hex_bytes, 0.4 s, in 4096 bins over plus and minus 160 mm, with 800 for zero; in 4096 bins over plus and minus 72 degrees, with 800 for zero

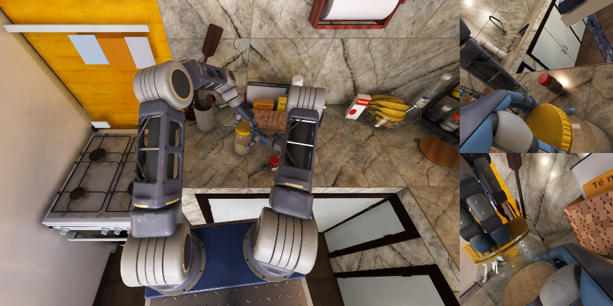R 63 665 558, -95 18 -27, -27 -1 96, 79, tips 13 -9 103, 17 84 106, 3 80 106, -10 81 103. L 63 582 553, 0 100 0, -88 0 48, 65, tips 15 1 106, 20 -76 105, 5 -77 105, -9 -36 47. Camera 742, 0 81 58, 100 0 0

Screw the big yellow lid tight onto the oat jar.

8008007FF8008008003488008008008008008008008008008008008007FC7F580880480097162D8008008008008008007FE7EE802800800800
